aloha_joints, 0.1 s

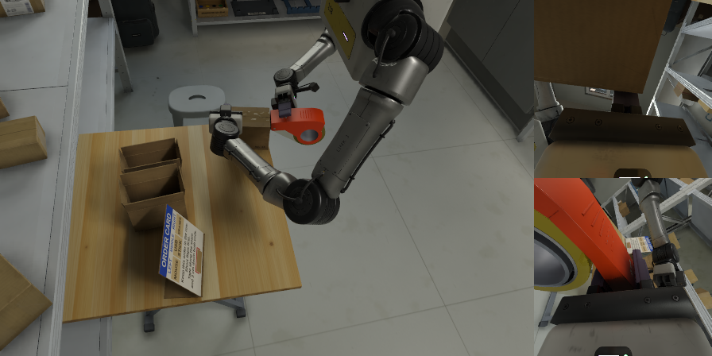R joints -30 22 -29 113 109 -44 2, 180 -15 216, 22 97 2, 36 -10 93, 30. L joints 34 29 -74 97 112 -36 -80, 365 -51 234, -17 -94 -30, 98 -18 0, 0. Torso joints 234. Base. Camera 485 826 1079, -18 -57 -80, -98 21 7
[0.588, 0.505, -1.288, 1.690, 1.958, -0.630, -1.390, 0.00, -0.521, 0.389, -0.510, 1.977, 1.894, -0.763, 0.028, 0.32, 0.234, 0.000, 0.000, 0.000]

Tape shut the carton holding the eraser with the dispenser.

[0.589, 0.506, -1.292, 1.687, 1.954, -0.629, -1.387, 0.01, -0.512, 0.371, -0.505, 1.922, 1.915, -0.785, -0.008, 0.00, 0.234, 0.000, 0.000, 0.000]
